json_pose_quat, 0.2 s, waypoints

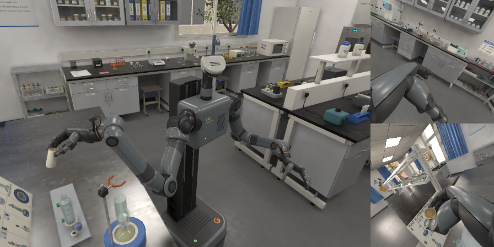R -15 -745 420, 8 -91 -41, -100 -9 2, 26, tips 17 25 123, 25 66 124, 6 67 124, -13 42 57. L 561 126 119, 35 -79 -51, -91 -41 -1, 96, tips 17 13 122, 29 -106 123, 6 -107 125, -18 -107 121. Base. Camera 778 -887 887, -63 63 -46, 70 71 3
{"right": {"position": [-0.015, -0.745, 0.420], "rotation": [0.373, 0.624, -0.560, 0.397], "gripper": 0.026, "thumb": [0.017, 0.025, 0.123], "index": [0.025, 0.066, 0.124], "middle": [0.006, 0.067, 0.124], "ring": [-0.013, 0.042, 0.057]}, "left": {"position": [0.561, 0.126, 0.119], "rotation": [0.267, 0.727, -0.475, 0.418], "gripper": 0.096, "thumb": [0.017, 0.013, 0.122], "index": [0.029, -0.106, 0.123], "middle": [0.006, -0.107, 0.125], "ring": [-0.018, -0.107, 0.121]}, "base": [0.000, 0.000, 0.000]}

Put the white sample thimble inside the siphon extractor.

{"right": {"position": [0.023, -0.707, 0.426], "rotation": [0.385, 0.609, -0.564, 0.403], "gripper": 0.011, "thumb": [0.018, 0.034, 0.122], "index": [0.025, 0.061, 0.123], "middle": [0.006, 0.062, 0.122], "ring": [-0.013, 0.041, 0.058]}, "left": {"rotation": [0.267, 0.726, -0.475, 0.418]}}
